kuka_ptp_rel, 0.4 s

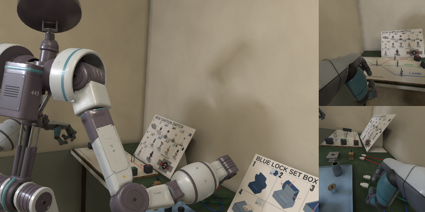R joints -2 30 41 96 74 -93 -44, 377 -583 820, -14 32 -94, 91 41 0, 10, tips 24 37 133, 26 79 135, 9 54 93. L joints -5 19 14 132 54 -68 3, 462 223 921, 10 -50 -86, -97 14 -19, 9, tips 24 -37 133, 26 -80 135, 8 -54 93. Torso joints 540. Base. Camera -975 -980 1481, 90 41 -17, 42 -91 6

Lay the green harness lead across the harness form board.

R: PTP_REL {A1 -0.71, A2 -0.95, A3 -0.98, A4 -0.08, A5 -0.30, A6 0.72, A7 -1.75}
R: GRIP(10.0)
L: PTP_REL {A1 -0.02, A2 0.01, A3 0.03, A4 -0.01, A5 0.05, A6 0.02, A7 -0.03}
